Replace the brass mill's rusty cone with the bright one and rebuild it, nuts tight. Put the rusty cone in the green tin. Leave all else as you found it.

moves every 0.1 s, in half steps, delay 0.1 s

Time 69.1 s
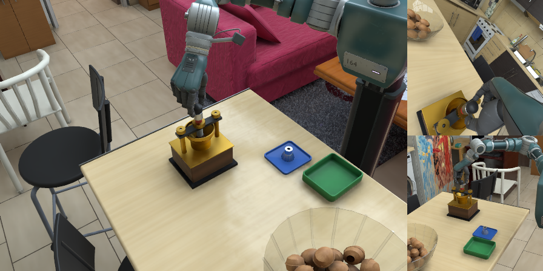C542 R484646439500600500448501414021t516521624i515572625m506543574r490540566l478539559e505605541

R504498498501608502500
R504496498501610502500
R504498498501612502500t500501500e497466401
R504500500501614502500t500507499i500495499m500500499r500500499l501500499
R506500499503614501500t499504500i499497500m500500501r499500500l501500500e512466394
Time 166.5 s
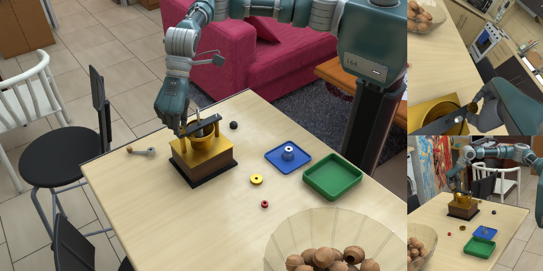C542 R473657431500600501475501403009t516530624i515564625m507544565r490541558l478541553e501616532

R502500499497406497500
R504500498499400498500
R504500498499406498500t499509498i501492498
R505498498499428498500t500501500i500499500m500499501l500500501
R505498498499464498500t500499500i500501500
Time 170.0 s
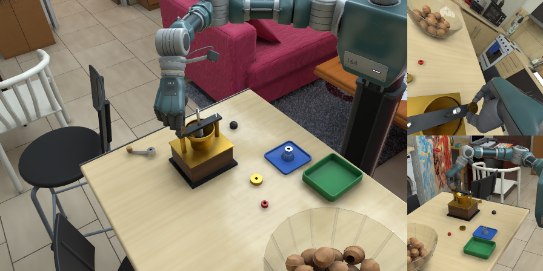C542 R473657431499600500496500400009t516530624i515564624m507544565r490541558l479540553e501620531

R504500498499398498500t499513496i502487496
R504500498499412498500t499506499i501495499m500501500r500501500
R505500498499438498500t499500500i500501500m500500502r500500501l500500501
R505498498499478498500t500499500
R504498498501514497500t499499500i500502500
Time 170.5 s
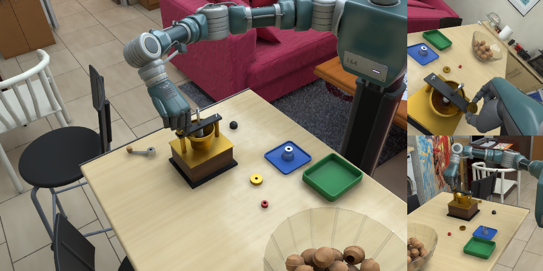C542 R472657431499600499562500422011t517528624i515565625m507544565r490541557l478541552e500623514

R504498500502552499500t499499500i500502500
R504496500503584501500t499497500i500504500e501492576
R503496503501598502500t499495499i500504500m500499504r500500503l501498503
R503496503500598500500t499495500i500504501m500500506r500500504l500499503
R504498500500596500500t499497500m500500506r500499503
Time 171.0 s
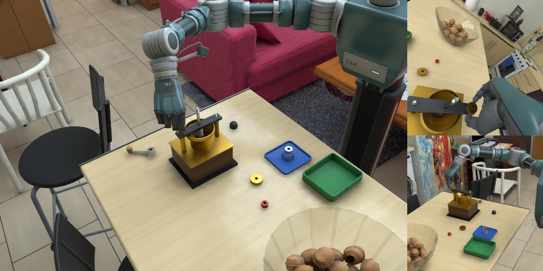C542 R472656431500600501506501400018t516524624i515569625m507543567r490541559l479540554e500622526

R504500498500594500500i500502500m500500505r500500502l500500502
R504498498499594503500t499500500m500500502r500500502
R504500500501598502500m500500502l500500502e497496484
R504498500500604500500r500500502
R504498498500608500500r499500502l500500502
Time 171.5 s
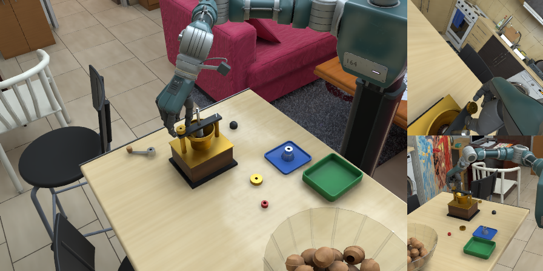C542 R473656431500600500427500431021t515522624i515572625m507543573r491541563l478540557e501618531

R504498498501610502500t500502500i500499500r500500503l501499502
R504500498503610501500t500503500r500500502e498486407
R504500500503606501500t500507499i500494499m500500498r500500499l501500499
R504500500503584501500t500503500i500498500m499500500r500499500l501500500e505492419
R504502500503556501500t500503501i500493501r500500501l500500501e507482447
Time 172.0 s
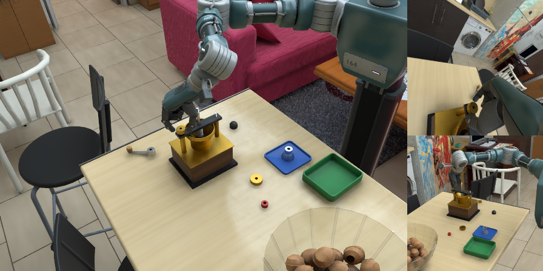C542 R473656431500600499402500519015t515526624i515569625m507543573r490541565l479539559e500616511

R503502501502530499500t500502501i500498501r500500501l500500501
Rt500504500i500496500
Rt500502499i500497499
Rt501507498i501491498m500500499r500500498l500500499
Rt501513496i502485496m501500497r500500497l500500497
R503498501500488500500t501516495i502483494r500500497l501500497
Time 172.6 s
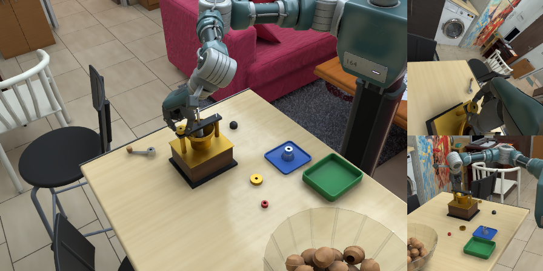C542 R473657431500600500407500538009t516530624i516565625m506543573r490540565l479539559e501613504

R503498501500470500500i502484495m500500497r500500497
R502498504500438500500i502484495m500500497r500500497l501501498e495500557
R501500502500408500500m500500497r500500497l500500498
R501500502499394498500m500500497r500500497l500500498e499510590
R501500502499390498500t500516495m500500497r500500497l500500498
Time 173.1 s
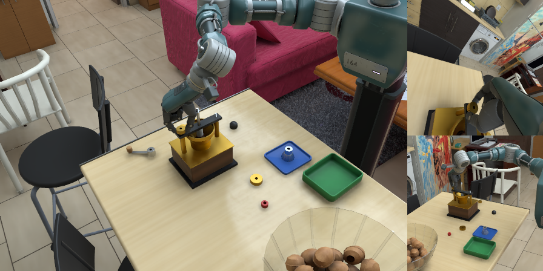C542 R473657431500600501401500487008t516530624i515563625m507543568r490540560l479540555e500614515

R503500501497392499500
R502500499497396499500t499516495m500500497r500501498l500501498e507516554
R502500499497402499500
R502500499497406499500
R500500500497406499500m500501499r499501499l500501499
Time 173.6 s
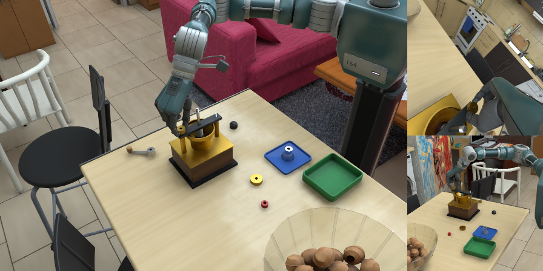C542 R473657431500600501452501412008t516530624i515564625m507543564r491541557l479541552e501617532

R502500499499404498500
R502500499499402498500
R502500499499400498500m500501499r500501499
R504500498497400499500t499512497i502488497
R504500498497420499500t500504499i501496499m500500501
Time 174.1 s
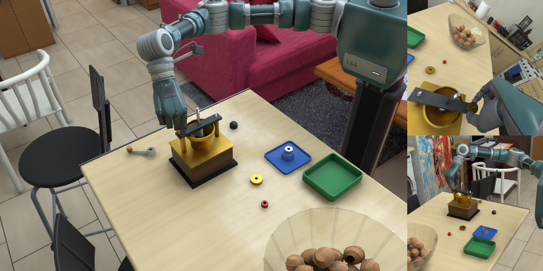C542 R472657431500600500536501407009t516530624i515564625m507545563r490542556l478541551e500623523

R504500498499448498500t500499500i500501500m500499501r500499500
R504498500502488499500
R504496500502526499500t499498500i500502500
R503496501503564501500t499498500i500502500
R503496501501590502500t499494500i500506500m500500501r500500502l500499501
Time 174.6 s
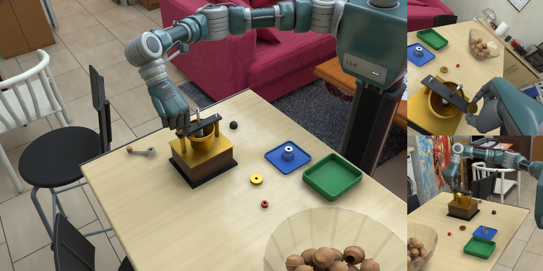C542 R472657431500600500550500414013t517528624i515566625m507544563r490541556l478541551e500624515

R504498500500598500500m500499506r500499504
R504498500498598501500t499496500m500500506r500499503l501498505e506484558
R504500500500598500500m500500506r500499506l500500504
R504498500500596500500t499499500m499500505l500499503
R504500498500598500500m499500504r500500504l500500502e498500490
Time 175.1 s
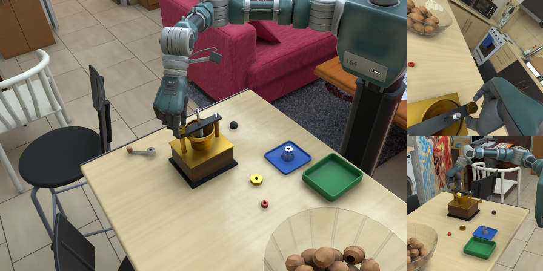C542 R472656431500600501466501406021t516522624i515572625m507544570r490540562l478540556e501621531

R504498498501604502500r500500502
R502498499501610502500t500502500i500498500r500500502l501500503
R502496499501612502500t500507499i500493499m500500499r500501500l501500501
R504498500501612502500t500504500i500496500m500500501r500500501l500500502
R504500500503610501500t500503500i500496500r500500501e500490406
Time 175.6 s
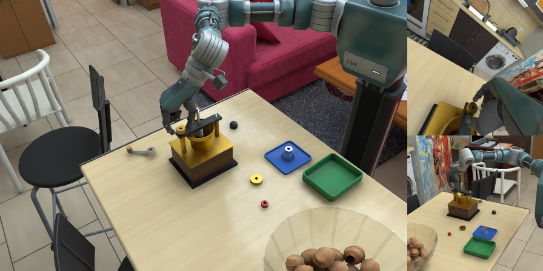C542 R472656431500600499404500474015t515526624i515568625m506543573r490540565l479539558e500620523

R504502500503596501500t500502501i500497501
R504502500503570501500t500503500i500496500e506482436
R504502500502536499500t500504500i500495500
R503498503502496499500t500502500i500496499e501484502
R503500501502458499500t501508498i501491497m500500499r500500498l501500499e497494537
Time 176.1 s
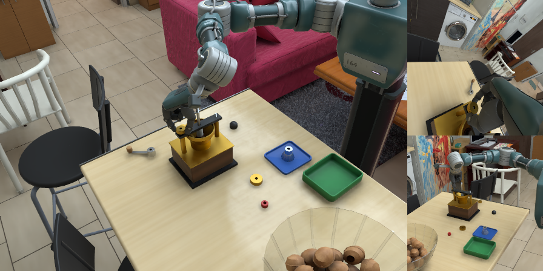C542 R473657431500600500406500534011t515529624i515565626m506543574r490540566l478539560e501616505

R503500501500424500500t501514496i502485495m500500497r500500497l501500497
R503500501499402498500t500517495i502484495r500500497
R503500501499392498500i502483495m500500497r500500497l501500497
R502500499499390498500m500500497r500500497
R503500501499392498500m500500497r500500497l500500498
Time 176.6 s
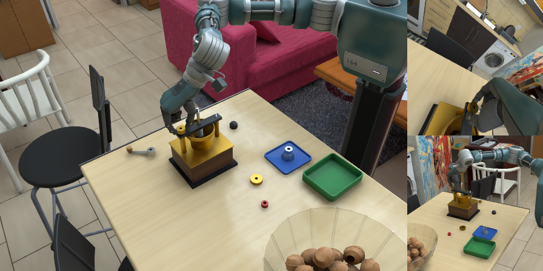C542 R473657431500600501409501458009t516530624i515563625m506544571r490540562l479540556e500617522

R503500501497396499500m500500497r500500497l500500498
R502500499497400499500
R502500499497402499500i503483494m500500497r500501497l500501498
R502500499499404498500
R502500499499404498500m500500497l500501498
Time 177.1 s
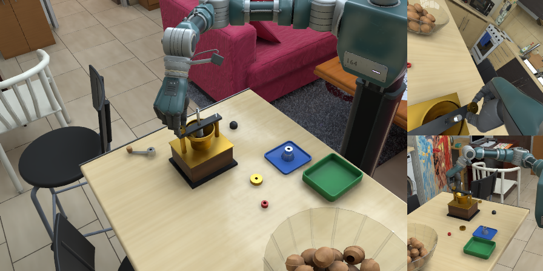C542 R472657431500600500478500402009t516530624i515563625m506544566r491540558l479540553e501622531

R502500499499400498500t499516495m500501497r499501499e493508440
R504500498499396498500t499515495i502485495
R504498498499412498500t499507498i501493498m500500501
R504498498499438498500t500499500i501500500r501499501l500500501
R504498500499478498500t500499500i500501500
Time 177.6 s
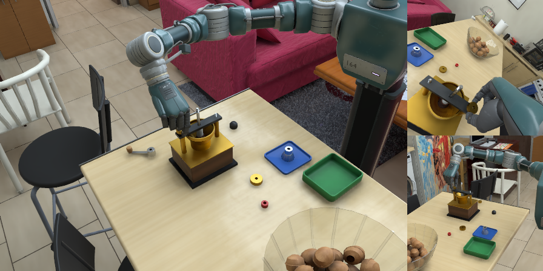C542 R472657431500600500557500418010t517529624i515563625m506544564r490541557l478541552e500625516

R504496500500514500500t499498500i500501500
R503496503502554499500t499498500i499502500
R503496501502584499500t500497500i500504500e503492575
R503498501501598502500t499495500i500507500m500500502r499500503l500500502
R504498500501598502500
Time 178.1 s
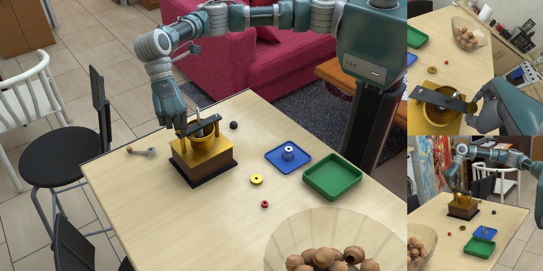C542 R472656431500600501523501403016t517525624i515568626m506544565r491540558l478541553e500624522

R504498500500596500500t499497500m500499507r500499503l501497503
R504498498498596501500m500499507r500501504l501498503
R504500500501598502500m500500506r500501504l501499503e500494500
R504498498501604502500l500500502
R504498498500608500500t500501500i500498500r500500502l500500503
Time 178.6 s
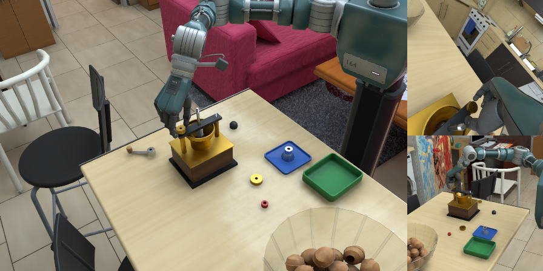C542 R473656431500600501439501420021t516522624i515573626m506543573r490541564l479539557e501620532

R502498499501610502500t500506499i501494499l500500501
R503498501501612502500t500503500i500497500l500500501
R504498498501610502500t499504500i499495500
R504502500503602501500t499503500
R506504499504578500500t500504500i500495500e505494423
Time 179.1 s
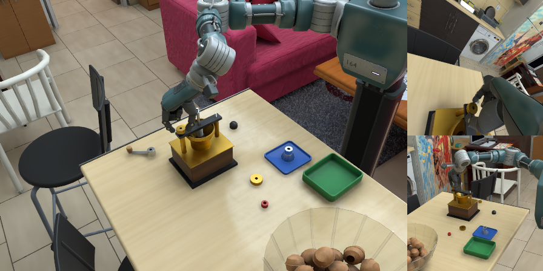C542 R472656431500600499400500506015t515526624i515568626m506543574r490540566l479539559e500618515

R504502500504548498500t500504500i500495500e506482454
R503500503502508499500t500504500
R503500503500470500500t500503499i500495498
R503500501500432500500t501510497i502489496m500500498r500500498l500501498e496496559
R503502501499408498500t501516495i503483494m500500497r500500497l501500497
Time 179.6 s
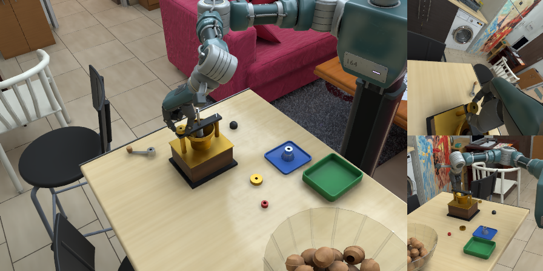C542 R473657431500600500402500519010t516529624i515564625m506544574r490540566l479539559e500616508

R503500501499394498500m500500497l501501497
R502500499499390498500t500516495m500500497r500500497l501501497
R502500499500392500500m500500497r500500497
R502500499498394501500m500500497l500500498
R502500499497398499500m500500497r500500497l500500498
